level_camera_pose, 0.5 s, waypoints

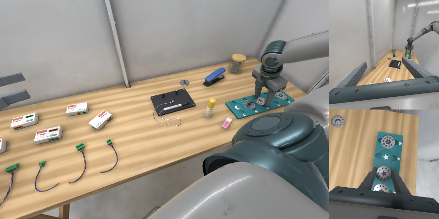R 467 501 509, 34 93 11, 32 0 -95, 53. L -401 268 325, 75 11 65, 66 -16 -74, 128. Base. Camera 526, 0 75 66, 100 0 0
R617625377534593511532500405053 L400567331575511565566484426128 B500500500

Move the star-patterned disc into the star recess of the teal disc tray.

R629622381533594511531500405030
